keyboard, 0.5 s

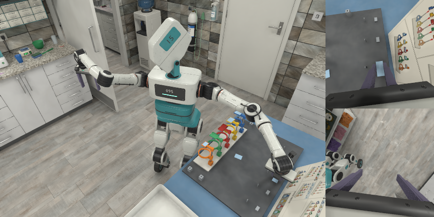R -567 845 1288, 0 100 0, -94 0 35, 128. L 572 1044 640, 29 90 31, 73 0 -68, 26. Base. Camera 1079, -3 64 77, 100 5 0

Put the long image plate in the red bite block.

L> a13 r28 w13 j1 x25
